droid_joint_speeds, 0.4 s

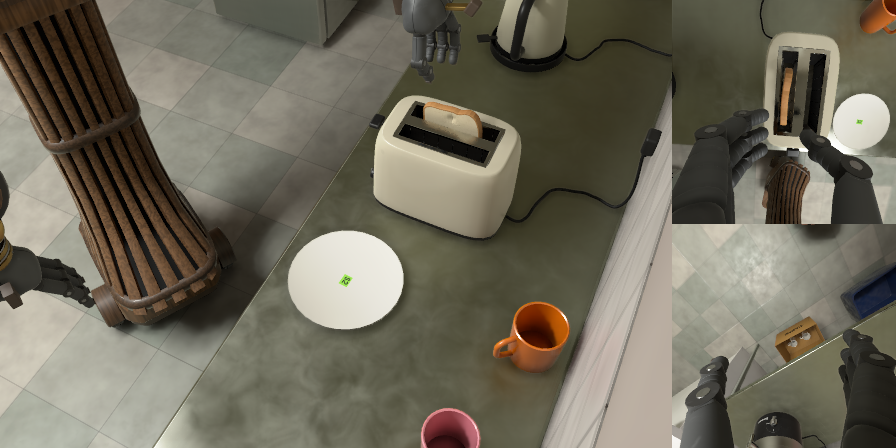R joints 53 0 61 0 -114 -90, 698 -236 255, 0 0 -100, 0 100 0, 126, tips 0 -75 145, 23 74 147, 0 74 147, -23 74 147. L joints 46 33 73 22 -109 108, 649 531 312, 19 11 -97, 50 -86 0, 36, tips 0 28 145, 23 -26 147, 0 -26 147, -23 -26 147. Torso joints 916. Camera 1395 -89 1150, -52 28 -80, 53 85 -5

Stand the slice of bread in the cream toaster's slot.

[-0.01, 0.00, 0.02, 0.00, -0.01, 0.00, 0.00, 0.000, 0.000, 0.000, 0.000, 0.000, 0.000, 0.000, 0.000, 0.000, 0.000, 0.000, 0.000, -0.01, 0.01, 0.03, 0.00, -0.01, 0.01, 0.72, 0.000, 0.000, 0.000, 0.000, 0.000, 0.000, 0.000, 0.000, 0.000, 0.000, 0.000, 0.000, 0.000]
